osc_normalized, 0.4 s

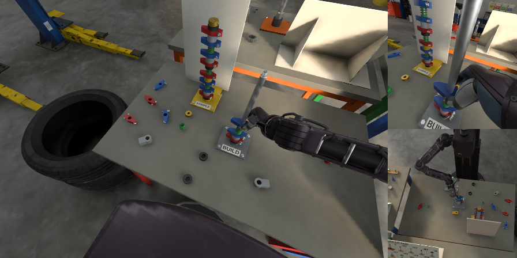R 464 2 868, -1 50 -87, 100 3 0, 13, tips 12 22 104, 13 56 105, 5 38 53, -9 36 47, -18 35 43. Base. Head 24 59. Camera 114 26 1335, 47 22 -85, 41 -91 0

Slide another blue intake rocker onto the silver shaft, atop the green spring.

[0.001, 0.006, -0.098, 0.000, 0.000, 0.000, 1.00, 0.000, 0.000, 0.000, 0.000, 0.000, 0.000, 0.000, 0.000, 0.000, 0.000, 0.000, 0.000, 0.000, 0.000, 0.000, 0.000, 0.000, 0.000, 0.000, 0.000]
